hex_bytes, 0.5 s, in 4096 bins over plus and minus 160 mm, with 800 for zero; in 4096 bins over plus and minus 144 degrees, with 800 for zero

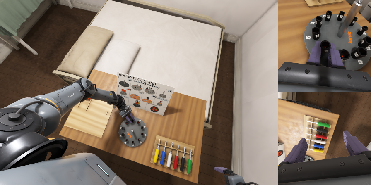R 401 696 -191, 0 100 0, 12 0 -99, 94. L -57 979 140, 53 53 -66, -78 0 -62, 23. Base. Camera 1014, 0 93 36, 100 0 0

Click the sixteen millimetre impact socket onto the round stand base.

8008008008008008000008157FF8097FF807801A1E800800800
